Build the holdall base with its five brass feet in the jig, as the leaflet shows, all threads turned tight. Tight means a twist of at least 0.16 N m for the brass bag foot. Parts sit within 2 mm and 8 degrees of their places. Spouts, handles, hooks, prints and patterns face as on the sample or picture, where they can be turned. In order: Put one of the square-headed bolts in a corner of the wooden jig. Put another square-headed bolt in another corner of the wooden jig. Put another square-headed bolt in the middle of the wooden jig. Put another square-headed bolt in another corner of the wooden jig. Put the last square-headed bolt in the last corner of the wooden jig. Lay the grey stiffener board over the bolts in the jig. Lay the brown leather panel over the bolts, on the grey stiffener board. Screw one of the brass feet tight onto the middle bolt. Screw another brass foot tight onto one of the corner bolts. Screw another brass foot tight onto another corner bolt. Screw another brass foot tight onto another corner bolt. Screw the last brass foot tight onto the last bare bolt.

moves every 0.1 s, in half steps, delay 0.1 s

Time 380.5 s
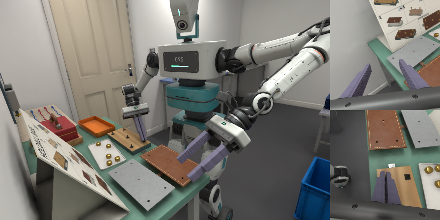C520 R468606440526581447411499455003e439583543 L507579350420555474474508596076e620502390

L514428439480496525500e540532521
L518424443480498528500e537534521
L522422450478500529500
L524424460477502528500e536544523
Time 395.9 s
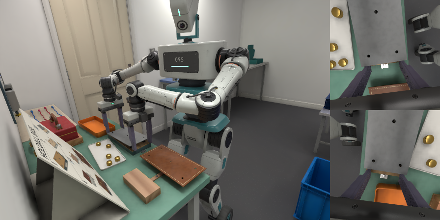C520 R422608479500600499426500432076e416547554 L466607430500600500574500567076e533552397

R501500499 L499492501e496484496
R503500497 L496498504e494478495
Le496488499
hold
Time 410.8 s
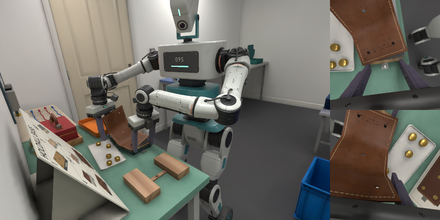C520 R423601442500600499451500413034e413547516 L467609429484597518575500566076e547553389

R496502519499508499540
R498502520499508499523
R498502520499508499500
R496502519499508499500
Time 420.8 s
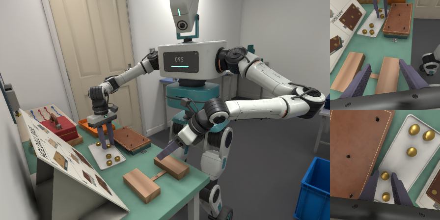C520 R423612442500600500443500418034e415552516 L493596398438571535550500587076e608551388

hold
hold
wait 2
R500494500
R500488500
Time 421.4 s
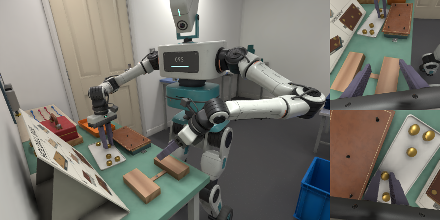C520 R423612442500600500443500418023e415552516 L493596398438571535550500587076e608551388

R499478499
R500470500499496501500
R501460501499472501500
R504454501500444500500
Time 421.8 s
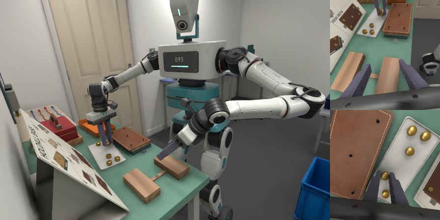C520 R423608442500600500443500418023e414551516 L493596398438571535550500587076e608551388

R510450504500418500500
R520452511500402500500
R532460519501394501500
R540472521501392501500e490472507
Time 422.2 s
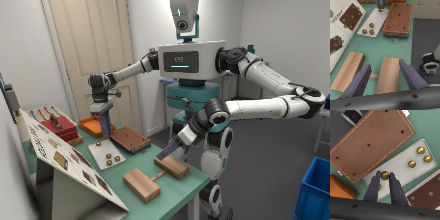C520 R425598443500600499497499400023e412545516 L493596398438571535550500587076e608551388

R546484524503392500500e490472510
R549492527501392499500e493480510
R548496525501392499500
R543498524500392500500
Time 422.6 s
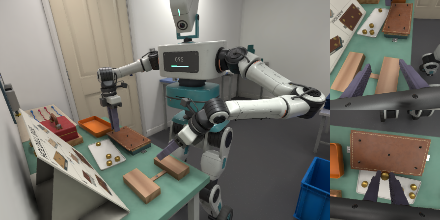C520 R435593448500600499571500429023e410539518 L493596398438571535550500587076e608551388

R536498520500392500500
R529498516501394501500
R523498511501410501500
R516500507501430499500
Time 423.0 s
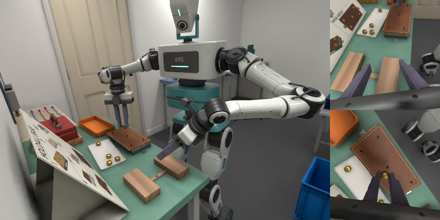C520 R443593453499600499600501502023e410538519 L493596398438571535550500587076e608551388

R507500504501460499500
R501500501
hold
hold
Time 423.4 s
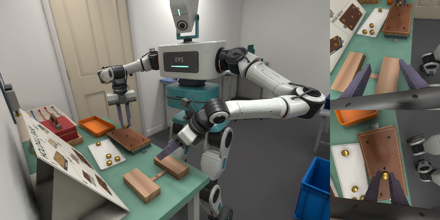C520 R445593454500600500594500535023e410538519 L493596398438571535550500587076e608551388

R500512500500500500500
R499524501500498500500
R496538502500496500500
R496546502499496501500
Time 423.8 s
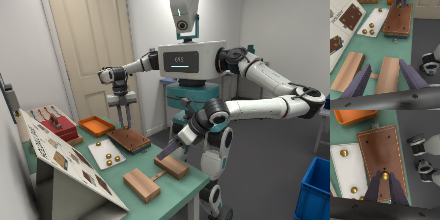C520 R445596454500600500594500535023e410539519 L493596398438571535550500587076e608551388

R497540503
R499528501500498500500
R500520500
R500516500
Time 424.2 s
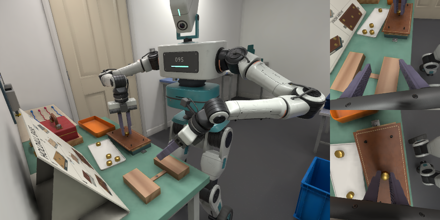C520 R444604454500600500593501537023e411542521 L493596398438571535550500587076e608551388

R500508500
hold
hold
R499504499499548499500
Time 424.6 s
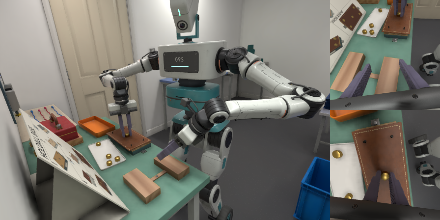C520 R444606454500600500593500538023e411543521 L493596398438571535550500587076e608551388

R499504499499596499500
R499504499500614500500
R500504497500616500500
R500504497500618500500
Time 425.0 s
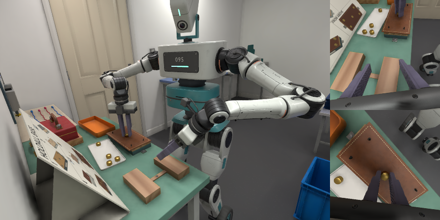C520 R444606454500600500596500473023e411545522 L493596398438571535550500587076e608551388

R499504499499616499500
R499504499497616500500
R499504499497616500500
R500504497500616500500
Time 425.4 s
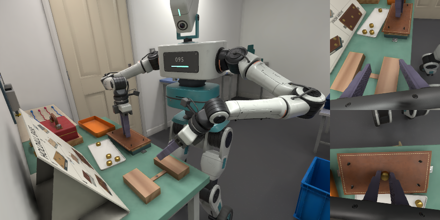C520 R444606454499600500542500409023e412548522 L493596398438571535550500587076e608551388

R500504497499618499500
R500504497499618499500
R499504499497616500500
R500504497497616500500e503502500
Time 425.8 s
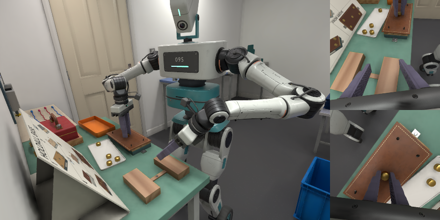C520 R444606454500600500458500409023e414551522 L493596398438571535550500587076e608551388

R500504497499616499500
R500504497499616499500
R500504497500616500500e500500500
R500504497499618501500
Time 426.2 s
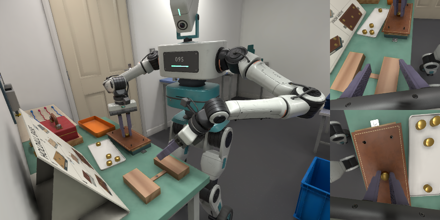C520 R444606454500600500404500473023e415553522 L493596398438571535550500587076e608551388

R499504499497618500500e501502501
R499504499497616500500e497494503
R499504499499616499500
R500504497500616500500
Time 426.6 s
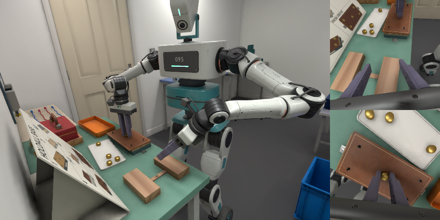C520 R444606454500600500417500555023e414552522 L493596398438571535550500587076e608551388

R500504497500616500500e500498497
R500504497500616500500
R499504499499618499500e501504501
R499504499497618500500e497492500
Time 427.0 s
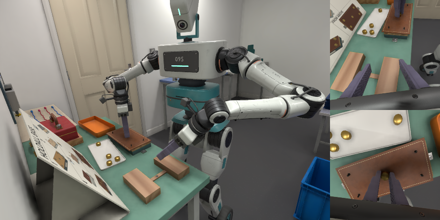C520 R444606454500600500488500599023e414552522 L493596398438571535550500587076e608551388

R500502497499616501500
R500502497500616500500
R500504497499608499500
R499504499499568499500
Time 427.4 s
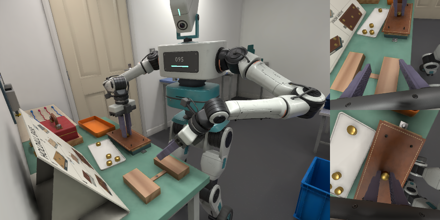C520 R444606454500600500567500574023e415553521 L493596398438571535550500587076e608551388

R499502499500526500500
R500502497500506500500
hold
R500504497500500500510
R500504497500492500508
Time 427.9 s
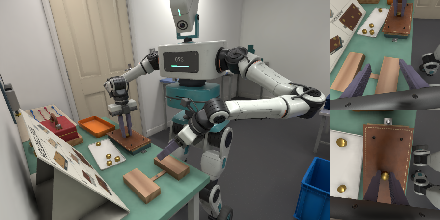C520 R444606454500600500581500559023e415555521 L493596398438571535550500587076e608551388

R499502499497478500500
R499502499497440500500
R500502500500402500500
R500500500500384500500
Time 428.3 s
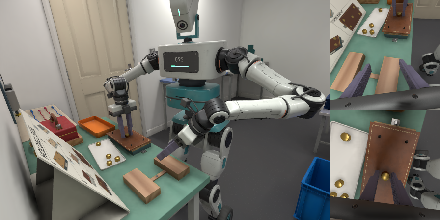C520 R444606454500600500566501575031e415554522 L493596398438571535550500587076e608551388

R500500500500380500500
R500498500500380500500
R500498500500380500500e490476502
R500500500500380500500
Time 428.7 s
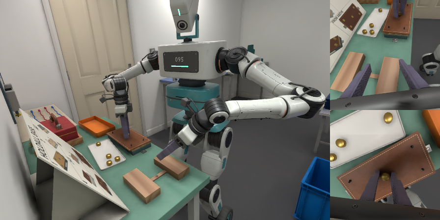C520 R444606454500600500484500599031e413550522 L493596398438571535550500587076e608551388

R500500500499380501500
R500500500500380500500
R500500500500380500500
R500500500500380500500
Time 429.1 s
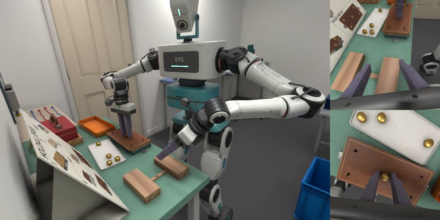C520 R444606454500600500412500548031e412546522 L493596398438571535550500587076e608551388

R500500500500380500500
R500500500500380500500
R500500500500380500500
R500500500500380500500
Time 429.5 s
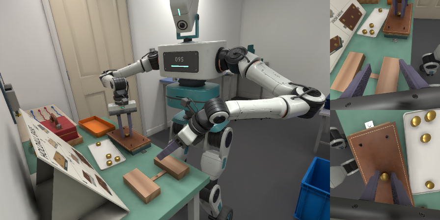C520 R444606454500600500408500461031e411543522 L493596398438571535550500587076e608551388

R500498500500380500500
R500500500500380500500
R500500500500380500500e496482499
R500500500500382500500
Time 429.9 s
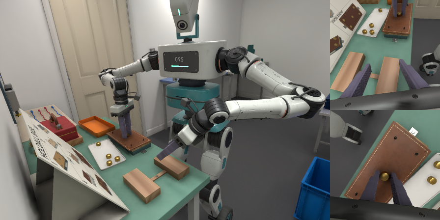C520 R444606454500600500473500404031e410541521 L493596398438571535550500587076e608551388

R500500500500382503500
R500500500499380501500
R500500500500380500500
R500498500501380501500
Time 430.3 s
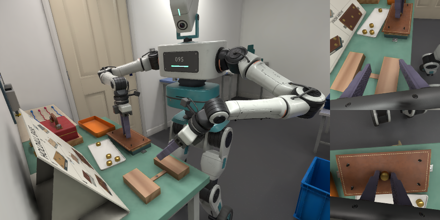C520 R444606454500600499558499419031e410538521 L493596398438571535550500587076e608551388

R501500499501380501500
R500500500501380501500
R500500500500388500469
R500500500500434500500
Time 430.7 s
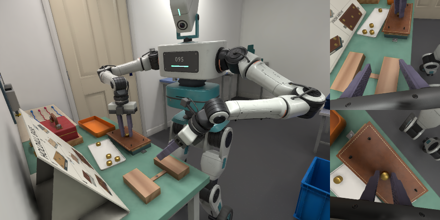C520 R444606454499600500600501495031e409536521 L493596398438571535550500587076e608551388

R500500500500482500500
R500500500500506500500
R500500500500520500500
R500500500500560500500
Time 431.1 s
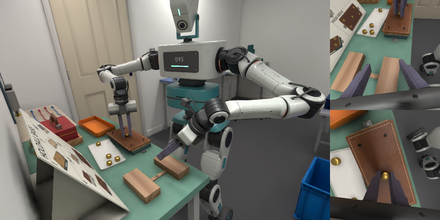C520 R444606454500600499598500522023e409535521 L493596398438571535550500587076e608551388

R500500500500598500500e500502500
R500500500500616500500
R500500500499620499500
R501500499499620499500
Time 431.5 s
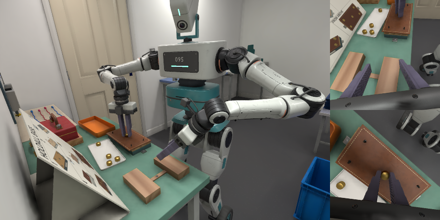C520 R444606454499600500592501460023e409536521 L493596398438571535550500587076e608551388

R501500499499620499500
R501500499499620499500
R501500499499620499500
R501500499499620499500
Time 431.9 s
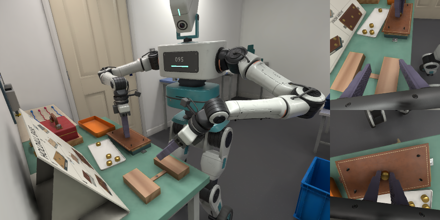C520 R444606454499600500526500403023e410539521 L493596398439571535550500587076e608551388

R503500497499620499500
R503500497499620499500e501506501
R501500496499620499500
R501500496497620500500
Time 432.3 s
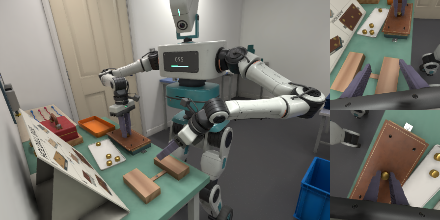C520 R444606455499600500440500420023e411541521 L493596398438571535550500587076e608551388

R501500496497620500500
R501500496497620500500
R501500496497620500500
R500500494497620500500
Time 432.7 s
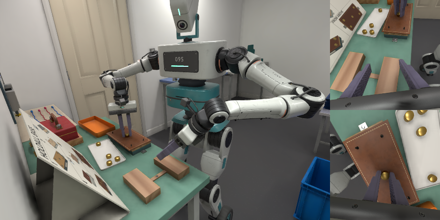C520 R444606455500600501400500497023e411544521 L493596398438571535550500587076e608551388

R498502496497620500500
R498502496497620500500
R498500496499620501500
R498500496499620501500e503510500
